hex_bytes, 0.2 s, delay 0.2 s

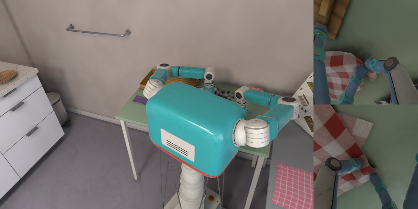R 431 1082 1136, 1 100 0, 44 0 -90, 23, tips 0 -18 123, 96 0 109, 0 18 123, -96 0 109. L 264 1040 1303, 0 100 -1, -78 1 63, 0, tips 0 8 121, 76 0 122, 0 -3 118, -75 0 122. Base. Camera 1095, -6 62 78, 100 9 0

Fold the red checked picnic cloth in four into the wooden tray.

80B800810800800800EA78008207FF8008008008007F0800800800800800800800800800800FFF800800800800800800800800800800800800800800800
